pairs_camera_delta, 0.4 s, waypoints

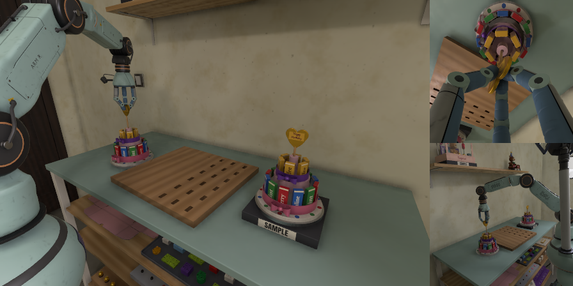R -399 -162 962, -3 95 30, 56 -23 79, 1, tips 0 -12 147, 6 4 146, -6 4 145. Base. Camera 1286, 0 -94 -34

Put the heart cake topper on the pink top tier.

position x=+0 y=+7 z=+2 grip=-1 thumb thumb_x=+0 thumb_y=+16 thumb_z=-9 index index_x=-6 index_y=-11 index_z=-6 middle middle_x=+7 middle_y=-12 middle_z=-7
